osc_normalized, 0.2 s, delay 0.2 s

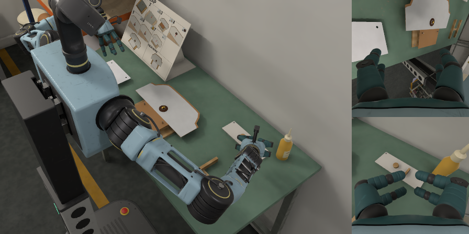R 547 -293 942, 69 45 -56, 57 -82 4, 15, tips 19 -16 109, 19 16 109, -19 15 109, -19 -15 109. L 333 385 1051, 0 -56 -83, 0 -83 56, 112, tips 19 66 131, 19 -66 131, -19 -66 131, -19 66 131. Base. Camera -197 -825 2004, 40 56 -73, 81 -58 0

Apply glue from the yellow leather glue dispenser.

[0.089, -0.227, -0.024, 0.091, -0.110, -0.057, 0.72, 0.000, 0.000, 0.000, 0.000, 0.000, 0.000, 0.000, 0.000, 0.000, 0.000, 0.000, 0.000, 0.000, 0.000, 0.000, 0.000, 0.000, 0.000, -1.00, 0.000, 0.000, 0.000, 0.000, 0.000, 0.000, 0.000, 0.000, 0.000, 0.000, 0.000, 0.000, 0.000, 0.000, 0.000]
